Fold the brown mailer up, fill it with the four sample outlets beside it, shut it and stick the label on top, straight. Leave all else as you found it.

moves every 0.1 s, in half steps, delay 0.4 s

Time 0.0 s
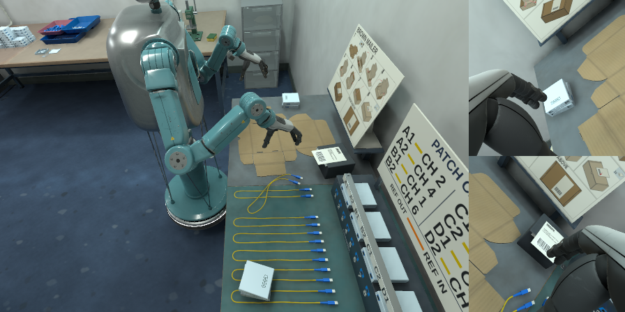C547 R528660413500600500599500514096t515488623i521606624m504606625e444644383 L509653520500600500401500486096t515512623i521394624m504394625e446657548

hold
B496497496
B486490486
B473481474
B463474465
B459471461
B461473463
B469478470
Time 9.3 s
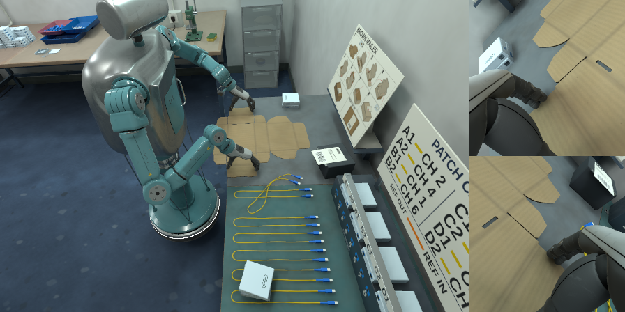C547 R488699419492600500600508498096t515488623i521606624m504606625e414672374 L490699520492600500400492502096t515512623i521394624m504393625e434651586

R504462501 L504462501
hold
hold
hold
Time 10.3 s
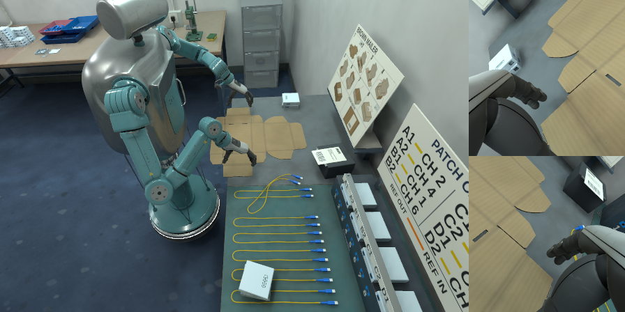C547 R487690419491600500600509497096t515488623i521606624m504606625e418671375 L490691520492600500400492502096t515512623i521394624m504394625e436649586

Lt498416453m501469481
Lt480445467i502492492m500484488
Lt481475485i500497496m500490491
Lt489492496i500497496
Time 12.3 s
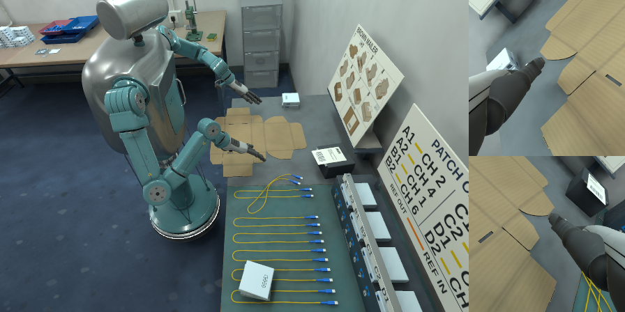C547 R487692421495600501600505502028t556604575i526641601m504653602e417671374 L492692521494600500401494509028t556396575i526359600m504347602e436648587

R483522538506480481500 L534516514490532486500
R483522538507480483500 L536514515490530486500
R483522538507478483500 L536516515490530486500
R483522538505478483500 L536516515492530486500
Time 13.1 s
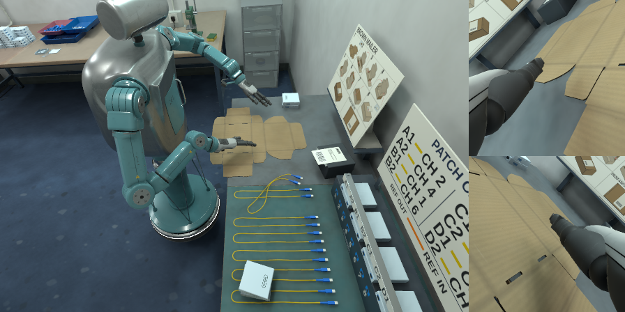C547 R480701438519597511592478532028t555604574i526641601m504653602e401671372 L508699526510598485416516552028t555396574i526359600m504347602e432638595

R487522528506484487500 L530512512494526489500
R486526530506484487500 L532516512492528488500
R489532526504486487500 L534516512492532486500
R493542517502490490500 L536516513493532484500
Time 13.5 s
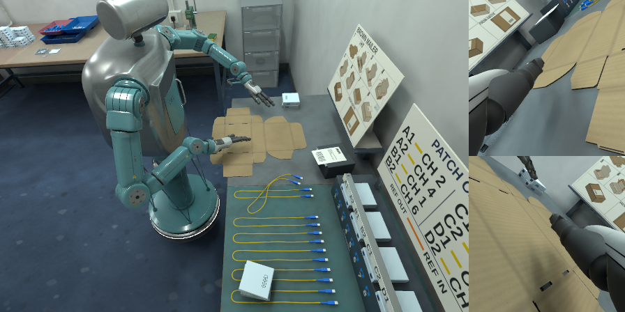C547 R477705446529594518583466544028t555604574i526641600m504653602e396671371 L515702529515596477431527567028t555396574i526359600m504347602e437635595

R494544509503494496500 L530516512492526486500
R497536504 L515520505495514493500
R502524500501500496500 L504522501i501497496
R506514499499500486500i501502497 L500522500
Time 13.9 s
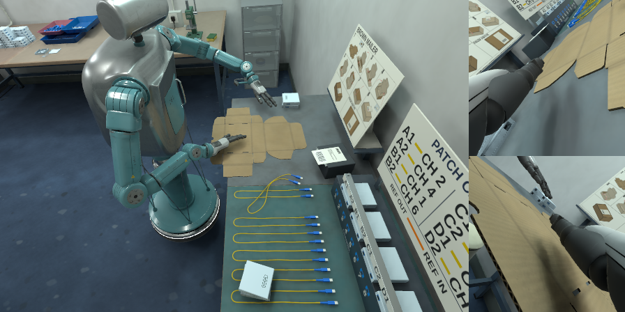C547 R475711452536590524574457551028t555604574i526641600m504653602e393671373 L522705532518593468449536578028t555396574i526359600m504346602e440644589

R510510500498500475500i501501498 L500518502
R512508500499500473500t501500500i501502497 L502512502i500497496
R513508498497500473500
R513508498497502473500i501502496
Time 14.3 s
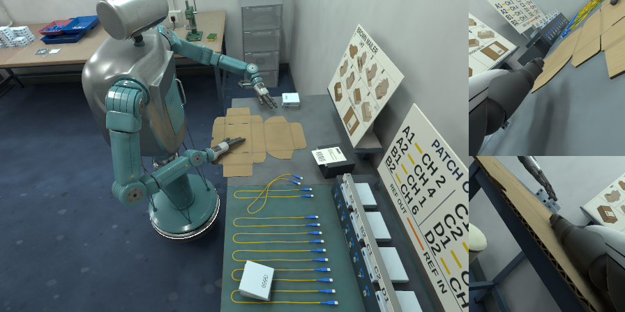C547 R475718453541588526570452552029t555604574i526642599m504653602e390673376 L525709532519591464458541581028t555396574i527358599m504346602e444650581

R511508498496502477500i501502496
R509506497496502487500t499500501i502502496
Rt499500501i502501496
R504506499498500500500i502501496
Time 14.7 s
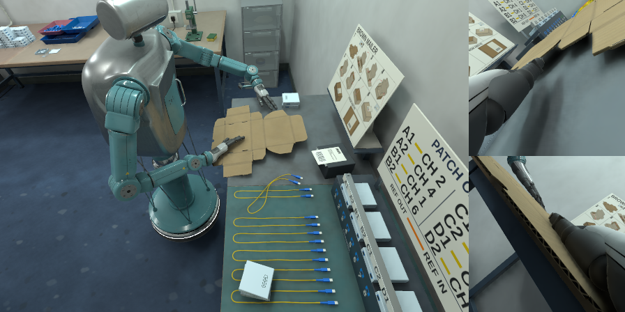C547 R478718453555579526560440553029t557604574i526642599m504653602e384674383 L525711533519591464458541581029t555396574i527358599m504347602e444651580

Rt500500501i501499498m501499502 L500500500
Rt501499501i500500499m501499502
Ri499501501m501499502
Rt499500501 L501502492498502500500
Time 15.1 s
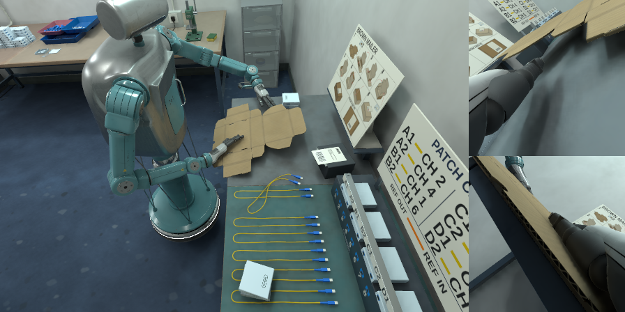C547 R479718453562574526555435553030t556604574i528644595m504653601e380675390 L525711533519591464458541581029t555396574i526358599m504347602e444651580

Rt500499501i499499502 L501502472496506497500
L502504454495510495500
Rt499500501 L501506447495512493500
Rt499500501i500499501 L503506448495512495500
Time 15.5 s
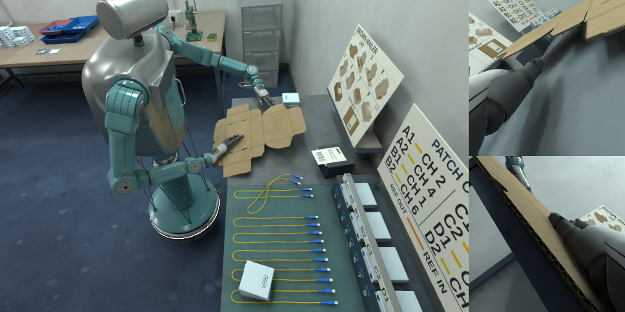C547 R479718453562574526555435553031t557604574i527645595m504654601e380675390 L525711532519591463459541581029t555396574i526358599m504346602e444651580

Ri500499502 L503506450495512495500
R503504496497502504500 L502504458495510495500
R499500496494504511500 L500502476
R494498497491506519500
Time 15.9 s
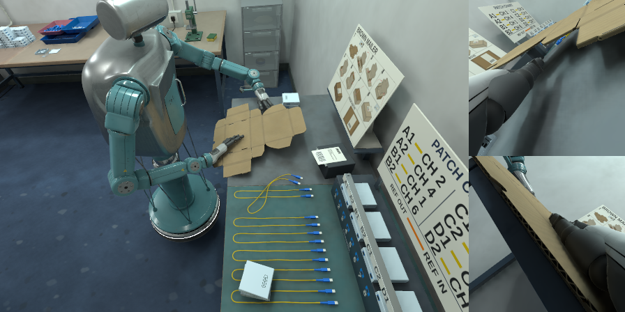C547 R479718453562574526555435553030t556604574i527644596m505654601e380675389 L525712523519589459466545583029t555396574i526358599m504347602e446654576

R492496497490506523500
R492494497490504523500t500499501 Lt502500500i500498498m500500499
R492494497488504522500i500499501e537494462 Li500497496m500499499
R492494497488504522500t500500499 Lt501500500i500498497m500500499
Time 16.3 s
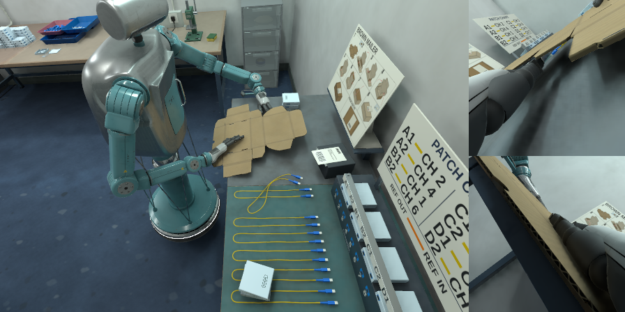C547 R478718453559577524559439553029t556604574i527644597m505653602e380675388 L526712516519588456472548583029t555396574i526358599m504347602e448656571

R492496497488504522500 Li500498498
R492496497485504526500 Li500499499
R491496496482506531500m499497504 Li501500500m500500501
R491498496482504531500i500497504 Lt500500499i501499499m500499500
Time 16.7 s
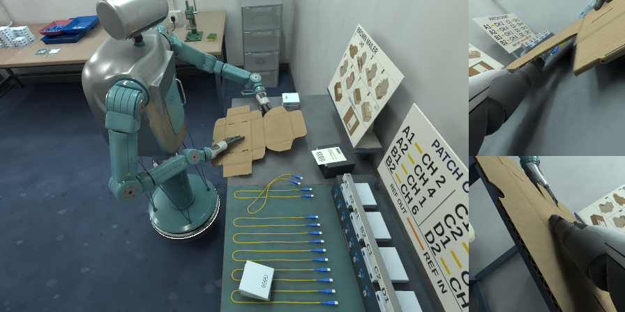C547 R476716452547587516569453555031t555603575i527644596m505655601e386674381 L526712516519588456472548583030t556396574i526356597m504346602e448656571

R494504497484502523500 L502498500498500500500i501500499
R498510498485502514500m500494507 L496492499496504499500t500499499
R498512500490502510500i500494507m500493508 L486472498491514496500t499499499
Rm501492508 L474458495488522498500i500499498e501486514
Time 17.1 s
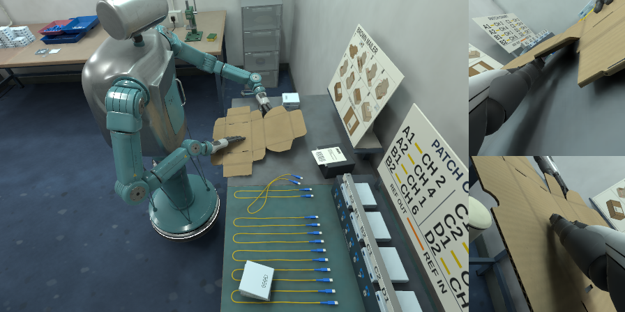C547 R473714451532594507577470556032t555604574i527646594m504657598e393674378 L526712515519588456472548583030t556396575i526357597m504347602e448656571

Ri501493507m501492508 L466460496493530503500t500499499i501499499
Rm501492508 L458464496501530506500i501498498
Ri501494507m501494507 L450464497505526507500
R499512496i501494506m501493507 L440466497506520503500
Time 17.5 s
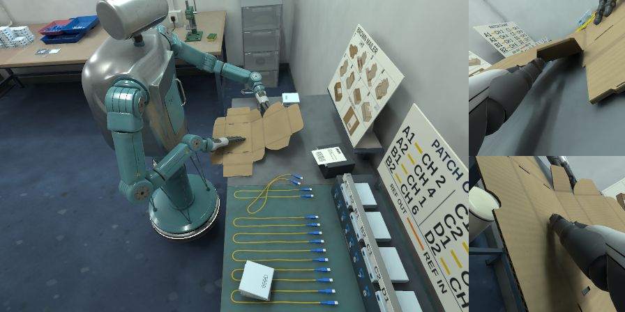C547 R473713451527596502579476557032t555604574i526646594m503656599e396674378 L523708515517585451479552583028t554396575i526358598m504346602e448655572

Ri501494507 L433474500506516501500t501501501i503498497
L428486503510512500500
Ri501494507m501495506 L426500503512512500500i504498497e464478544
L428514505512510500500t499500500i504499499e467480537
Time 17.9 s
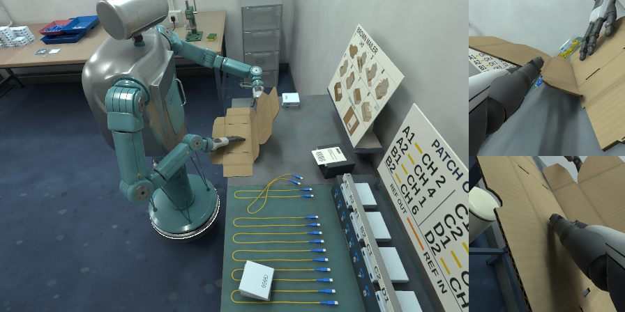C547 R473713451527596502579477557031t555604574i526645595m504654600e396674378 L512700514504587451493549587028t555395574i525358598m504346602e447651578

L431530508512508500500t499500500i505499500e466486528
R495510493i501493508m500493508 L444532506512506500500i505500500
R486494487m500493508 L467522504508504499500i505500500
R479484472 L487512502506502499500
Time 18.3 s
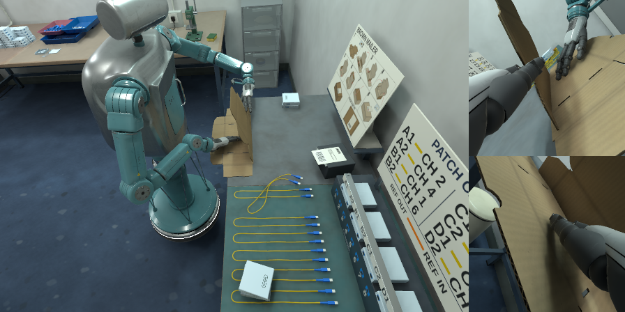C547 R473713451527596502579476557030t555604574i527645595m505654600e396675378 L499699515501590457499543590030t556396574i525356596m504346602e441647585

R479484447497500506500 L495510503506502499500
R485490426500500502500m499497503 L496508501506502499500i503503504
R489496413i499499500m499498502 L496510501506502499500i503505506
R491498405502500500500i499504495m499504495 L498510502506502499500
